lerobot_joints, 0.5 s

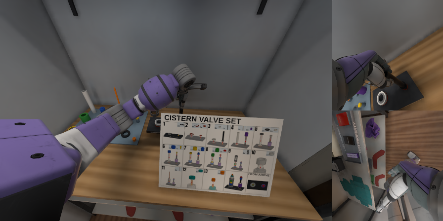R joints -22 29 -9 104 -101 43 -117, 140 -107 677, 11 99 -12, 17 -14 -97, 96, tips 15 -12 123, 21 106 124, 4 106 125, -13 107 122. L joints 79 36 -38 94 26 -99 56, 612 266 995, 0 1 -100, -86 -51 -1, 17, tips 16 -28 124, 24 -60 126, 6 -60 125, -10 -40 66. Torso joints 441. Base. Head 35 37. Camera 154 50 1338, 65 45 -61, 57 -82 0
{"right_j1.pos": -21.9, "right_j2.pos": 29.5, "right_j3.pos": -8.9, "right_j4.pos": 104.1, "right_j5.pos": -100.6, "right_j6.pos": 42.8, "right_j7.pos": -116.5, "right_grip.pos": 100, "right_thumb_x.pos": 15.0, "right_thumb_y.pos": -12.0, "right_thumb_z.pos": 123.1, "right_index_x.pos": 21.1, "right_index_y.pos": 105.7, "right_index_z.pos": 124.2, "right_middle_x.pos": 4.0, "right_middle_y.pos": 106.4, "right_middle_z.pos": 125.3, "right_ring_x.pos": -12.5, "right_ring_y.pos": 106.7, "right_ring_z.pos": 121.6, "left_j1.pos": 79.5, "left_j2.pos": 36.3, "left_j3.pos": -38.4, "left_j4.pos": 93.6, "left_j5.pos": 25.8, "left_j6.pos": -99.1, "left_j7.pos": 56.3, "left_grip.pos": 17, "left_thumb_x.pos": 15.5, "left_thumb_y.pos": -28.2, "left_thumb_z.pos": 124.4, "left_index_x.pos": 23.8, "left_index_y.pos": -59.6, "left_index_z.pos": 125.9, "left_middle_x.pos": 6.2, "left_middle_y.pos": -60.0, "left_middle_z.pos": 125.3, "left_ring_x.pos": -10.0, "left_ring_y.pos": -40.4, "left_ring_z.pos": 65.6, "t1.pos": 440.7, "forward.pos": 0.0, "left.pos": 0.0, "turn_left.pos": 0.0, "pan.pos": 34.9, "tilt.pos": 37.4}

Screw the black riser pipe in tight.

{"right_j1.pos": -21.9, "right_j2.pos": 29.5, "right_j3.pos": -8.8, "right_j4.pos": 104.0, "right_j5.pos": -100.6, "right_j6.pos": 42.8, "right_j7.pos": -116.5, "right_grip.pos": 100, "right_thumb_x.pos": 14.9, "right_thumb_y.pos": -12.0, "right_thumb_z.pos": 123.1, "right_index_x.pos": 21.1, "right_index_y.pos": 105.6, "right_index_z.pos": 124.3, "right_middle_x.pos": 3.9, "right_middle_y.pos": 106.3, "right_middle_z.pos": 125.3, "right_ring_x.pos": -12.6, "right_ring_y.pos": 106.7, "right_ring_z.pos": 121.6, "left_j1.pos": 76.9, "left_j2.pos": 42.7, "left_j3.pos": -35.1, "left_j4.pos": 93.9, "left_j5.pos": 42.6, "left_j6.pos": -83.6, "left_j7.pos": 29.0, "left_grip.pos": 0, "left_thumb_x.pos": 16.5, "left_thumb_y.pos": -46.5, "left_thumb_z.pos": 119.4, "left_index_x.pos": 21.8, "left_index_y.pos": -49.2, "left_index_z.pos": 122.7, "left_middle_x.pos": 6.2, "left_middle_y.pos": -51.7, "left_middle_z.pos": 122.4, "left_ring_x.pos": -10.0, "left_ring_y.pos": -40.4, "left_ring_z.pos": 62.6, "t1.pos": 440.7, "forward.pos": -0.2, "left.pos": -0.1, "turn_left.pos": 0.0, "pan.pos": 34.9, "tilt.pos": 37.4}
